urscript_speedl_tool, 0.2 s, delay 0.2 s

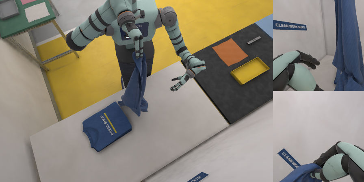R 0 449 317, 15 78 -60, 29 -62 -73, 0, tips 10 31 105, 18 39 105, 3 39 105. L 221 899 398, -74 67 -5, 25 34 91, 75, tips 12 5 105, 18 -83 105, 3 -83 105. Base. Camera 2051, -2 93 36, 100 3 0

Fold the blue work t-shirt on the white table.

speedl(in_tool([0.000, 0.000, 0.000, 0.00, 0.00, 0.00]), a=5) # right
rq_move(255) # right
set_thumb([0.000, 0.000, 0.000]) # right
set_index([0.000, 0.000, 0.000]) # right
set_middle([0.000, 0.000, 0.000]) # right
speedl(in_tool([0.000, -0.002, 0.005, 0.00, 0.00, 0.00]), a=5) # left
rq_move(16) # left
set_thumb([0.000, 0.000, 0.000]) # left
set_index([0.000, 0.000, 0.000]) # left
set_middle([0.000, 0.000, 0.000]) # left
set_base([0.000, 0.000, 0.00])
